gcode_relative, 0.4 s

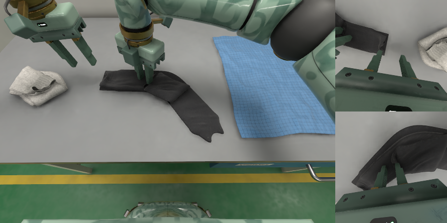R 550 67 168, -1 3 -100, -54 -84 -1, 22. L 559 231 221, 0 -11 -99, 1 99 -11, 47. Base. Head 0 60. Camera 256 0 472, 50 0 -87, 0 -100 0

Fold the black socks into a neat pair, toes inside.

T1 G91 G1 X-0.4 Y-0.3 Z29.3
